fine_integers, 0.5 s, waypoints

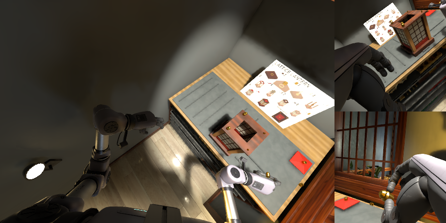R 189 -521 204, 26 -75 -61, -49 -65 59, 5, tips 15 30 108, 22 56 110, 5 45 63, -12 42 56, -28 39 51. L 329 89 323, -4 -18 -98, -51 85 -13, 63, tips 15 -7 124, 24 -86 126, 5 -86 126, -11 -40 66, -27 -38 59. Base. Camera 215 7 879, 36 5 -93, 13 -99 0
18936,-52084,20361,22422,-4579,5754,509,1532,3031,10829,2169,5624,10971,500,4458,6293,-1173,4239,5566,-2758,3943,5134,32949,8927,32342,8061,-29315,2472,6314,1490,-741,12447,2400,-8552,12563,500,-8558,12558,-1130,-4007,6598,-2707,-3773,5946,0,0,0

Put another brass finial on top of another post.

24588,-46637,26183,20248,-11475,11369,0,1640,3568,10625,2179,5112,10703,500,4465,6293,-1156,4206,5625,-2726,3911,5192,32957,8923,32350,8058,-29311,2483,6350,1497,-667,12445,2427,-8578,12558,500,-8589,12558,-1148,-4004,6608,-2716,-3788,5937,5,-1,-1
